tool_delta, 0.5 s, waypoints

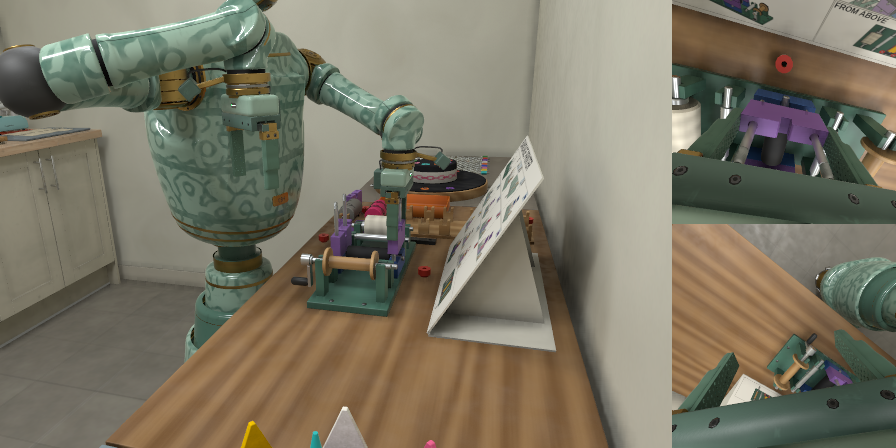R -132 163 785, 0 100 0, -54 0 84, 110. L 113 316 976, -1 100 0, -27 0 -96, 89. Base. Camera 424, -1 30 95, 100 3 0

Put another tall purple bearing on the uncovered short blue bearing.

R500500500 L500500519500502501492 B500500500
